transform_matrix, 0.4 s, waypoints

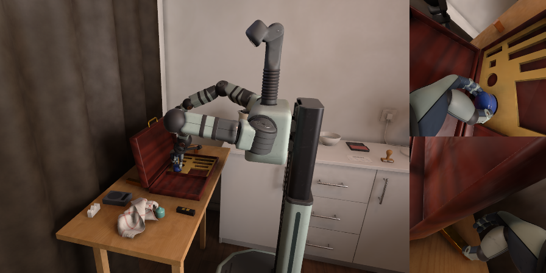R 640 -272 76, 1 0 -100, 81 59 1, 40, tips 13 13 104, 20 66 105, 5 66 105, -8 34 56. L 481 -58 42, 3 1 -100, -71 70 -2, 37, tips 13 -14 104, 20 -62 105, 5 -64 105, -8 -35 47. Base. Camera 52 1067 637, 23 -91 -34, -97 -25 1
right matrix: -0.591 0.807 0.007 0.640 0.807 0.591 0.002 -0.272 -0.003 0.007 -1.000 0.076; gripper: 0.040; thumb: 0.013 0.013 0.104; index: 0.020 0.066 0.105; middle: 0.005 0.066 0.105; ring: -0.008 0.034 0.056
left matrix: -0.704 -0.710 0.032 0.481 -0.710 0.704 0.010 -0.058 -0.030 -0.016 -0.999 0.042; gripper: 0.037; thumb: 0.013 -0.014 0.104; index: 0.020 -0.062 0.105; middle: 0.005 -0.064 0.105; ring: -0.008 -0.035 0.047
base: 0.000 0.000 0.000

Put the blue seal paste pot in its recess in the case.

right matrix: -0.591 0.807 0.008 0.640 0.807 0.591 0.001 -0.272 -0.004 0.006 -1.000 0.076; thumb: 0.013 0.013 0.105
left matrix: -0.703 -0.710 0.032 0.481 -0.710 0.704 0.011 -0.058 -0.030 -0.015 -0.999 0.033; gripper: 0.022; thumb: 0.013 -0.025 0.102; index: 0.019 -0.055 0.104; middle: 0.005 -0.059 0.104
